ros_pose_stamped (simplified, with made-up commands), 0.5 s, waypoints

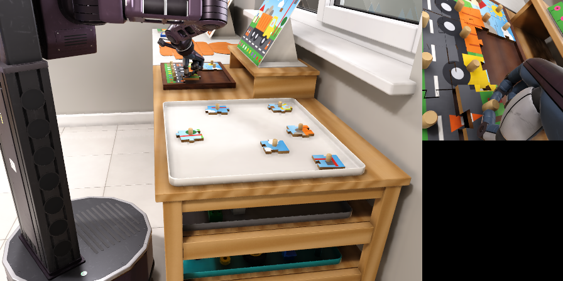R 483 -70 780, 0 0 -100, 97 22 0, 3, tips 15 28 90, 15 48 91, 5 38 54, -9 35 48, -18 35 44. Base. Camera -399 -1110 1161, 62 65 -43, 73 -68 2
pose: {position: {x: 0.4831, y: -0.0704, z: 0.7800}, orientation: {x: 0.623, y: 0.782, z: -0.001, w: 0.003}}
gripper: {position: 0.0027}
thumb: {thumb_x: 0.0148, thumb_y: 0.0275, thumb_z: 0.0899}
index: {index_x: 0.0154, index_y: 0.0479, index_z: 0.0913}
middle: {middle_x: 0.0054, middle_y: 0.0377, middle_z: 0.0539}
ring: {ring_x: -0.0085, ring_y: 0.0353, ring_z: 0.0483}
little: {little_x: -0.0183, little_y: 0.0350, little_z: 0.0436}
base: {forward: 0.0000, left: 0.0000, turn_left: 0.000}

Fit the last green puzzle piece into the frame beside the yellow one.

pose: {position: {x: 0.4843, y: -0.0713, z: 0.7730}, orientation: {x: 0.626, y: 0.779, z: 0.008, w: 0.019}}
gripper: {position: 0.0000}
thumb: {thumb_x: 0.0146, thumb_y: 0.0312, thumb_z: 0.0884}
index: {index_x: 0.0163, index_y: 0.0444, index_z: 0.0896}
ring: {ring_x: -0.0089, ring_y: 0.0347, ring_z: 0.0492}
little: {little_x: -0.0180, little_y: 0.0350, little_z: 0.0435}
base: {forward: 0.0001, left: 0.0001, turn_left: 0.000}
